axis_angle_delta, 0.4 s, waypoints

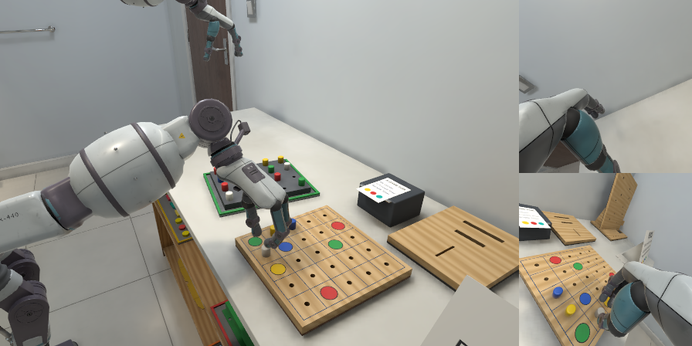R 522 -653 81, 1 1 -100, 19 -98 -1, 21, tips 21 38 153, 33 80 155, 9 78 154. L 879 -3 341, 0 0 -100, -100 0 0, 119, tips 22 14 152, 30 -130 154, 6 -130 154. Camera 174 -1078 512, 55 69 -47, 77 -64 -3

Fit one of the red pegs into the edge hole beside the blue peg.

right position: 5.8 5.7 3.4; rotation: 0.05 0.00 1.00 2.9; gripper: 2.2; thumb: 0.1 -0.1 0.0; index: 0.0 0.0 -0.1; middle: 0.0 0.1 0.1
left position: 0.0 0.0 -0.1; rotation: 0.06 1.00 0.08 0.1
